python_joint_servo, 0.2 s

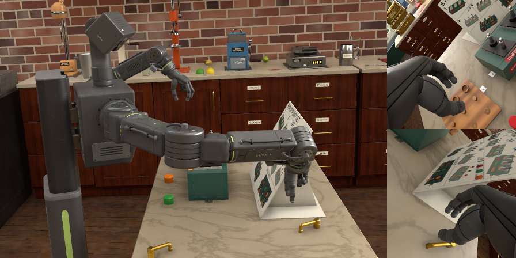R joints 87 75 -92 76 127 -73 -75, 492 -429 903, -1 1 -100, 37 93 1, 29, tips 12 19 105, 20 60 106, 6 61 105, -8 34 56, -18 33 50. L joints 151 95 -123 125 101 -78 3, 392 331 1052, 1 0 -100, -85 52 -1, 33, tips 12 -17 105, 20 -62 105, 5 -62 105, -8 -34 55, -18 -33 50. Torso joints 650. Base. Camera -111 -1643 1448, 26 93 -25, 96 -28 -5
right.servo_j([1.519, 1.310, -1.601, 1.319, 2.212, -1.280, -1.303])
right.gripper.move(0.029)
right.move_thumb(0.012, 0.019, 0.105)
right.move_index(0.020, 0.060, 0.106)
right.move_middle(0.006, 0.061, 0.105)
right.move_ring(-0.008, 0.034, 0.056)
right.move_little(-0.018, 0.033, 0.050)
left.servo_j([2.627, 1.664, -2.140, 2.190, 1.762, -1.358, 0.047])
left.gripper.move(0.033)
left.move_thumb(0.012, -0.017, 0.105)
left.move_index(0.020, -0.062, 0.105)
left.move_middle(0.005, -0.062, 0.105)
left.move_ring(-0.008, -0.034, 0.055)
left.move_little(-0.018, -0.033, 0.050)
torso.move(0.650)
base.move(0.000, 0.000, 0.000)

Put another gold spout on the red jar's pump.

right.servo_j([1.495, 1.065, -1.608, 0.912, 2.248, -1.349, -1.452])
right.move_thumb(0.012, 0.018, 0.105)
right.move_little(-0.017, 0.033, 0.050)
left.servo_j([2.632, 1.663, -2.141, 2.189, 1.764, -1.362, 0.048])
left.gripper.move(0.032)
left.move_ring(-0.009, -0.034, 0.055)
left.move_little(-0.017, -0.033, 0.049)
